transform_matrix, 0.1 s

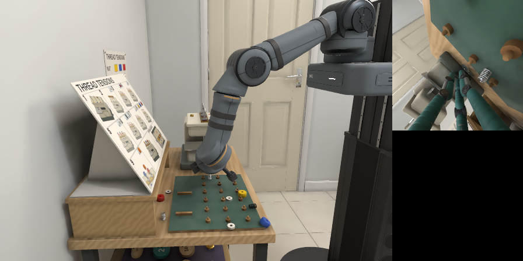R 503 -64 37, -1 -88 -47, 0 47 -88, 13. Base. Camera 561 832 413, -2 -96 -26, -100 2 -2
matrix: -1.000 0.002 -0.006 0.503 0.007 0.472 -0.881 -0.064 0.001 -0.881 -0.472 0.037; gripper: 0.013
base: 0.000 0.000 0.000

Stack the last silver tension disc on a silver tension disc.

matrix: -1.000 -0.006 0.001 0.504 -0.004 0.479 -0.878 -0.066 0.005 -0.878 -0.479 0.031
